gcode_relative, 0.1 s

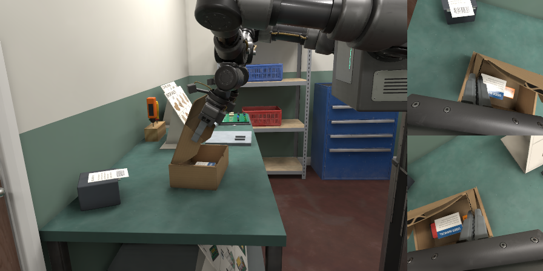R 564 -106 169, 52 -2 -85, -11 -99 -4, 2. L 565 103 169, 52 1 -86, 9 -100 4, 2. Base. Camera 328 951 396, 24 -94 -24, -97 -23 -4

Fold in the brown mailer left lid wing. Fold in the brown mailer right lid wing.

T1 G91 G1 X-5.4 Y0.3 Z-6.1 A0.0 B-3.6 C0.0 S0.0
T2 G91 G1 X-5.6 Y-0.2 Z-5.9 A-0.2 B-3.7 C0.0 S0.1
